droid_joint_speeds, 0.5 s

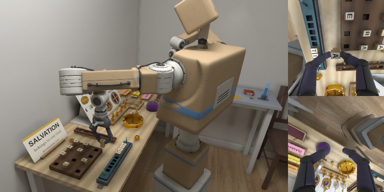R joints 118 41 -122 125 -68 10 30, 323 -280 219, 0 0 -100, -77 63 0, 34, tips 0 -26 146, 0 25 147. L joints 91 54 -114 119 -69 -11 -5, 304 340 105, 1 0 -100, 92 38 1, 19, tips 0 17 145, 0 -19 146. Torso joints 622. Base. Camera -356 808 725, 59 -69 -42, -75 -66 4

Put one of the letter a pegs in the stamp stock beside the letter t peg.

[0.00, 0.00, 0.00, -0.01, 0.00, 0.01, -0.01, 0.73, 0.000, 0.000, 0.000, 0.000, 0.000, 0.000, -0.11, 0.02, -0.13, 0.55, -0.01, -0.38, 0.47, 0.96, 0.000, 0.000, 0.000, 0.000, 0.000, 0.000, -0.002, 0.000, 0.000, 0.000]
